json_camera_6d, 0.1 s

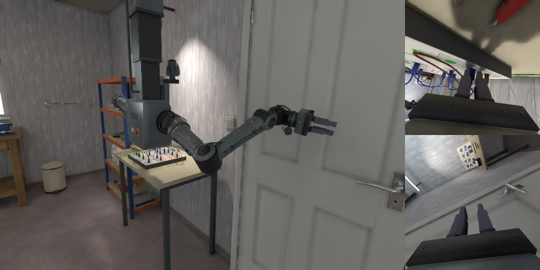R 486 -25 764, 80 28 -54, 1 88 47, 25. L -449 115 1868, 73 68 -12, 32 -18 93, 15. Base. Camera 1355, 2 -98 -20
{"right": {"position": [0.486, -0.025, 0.764], "rotation": [-0.606, 0.381, -0.699, 0.006, 0.880, 0.474], "gripper": 0.025}, "left": {"position": [-0.449, 0.115, 1.868], "rotation": [-0.607, 0.714, 0.347, 0.322, -0.178, 0.930], "gripper": 0.015}, "base": [0.000, 0.000, 0.000]}

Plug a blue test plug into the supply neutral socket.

{"right": {"position": [0.486, -0.024, 0.765], "rotation": [-0.606, 0.381, -0.699, 0.005, 0.880, 0.475], "gripper": 0.025}, "left": {"position": [-0.450, 0.115, 1.869], "rotation": [-0.605, 0.716, 0.347, 0.322, -0.178, 0.930], "gripper": 0.026}, "base": [0.000, 0.000, 0.000]}
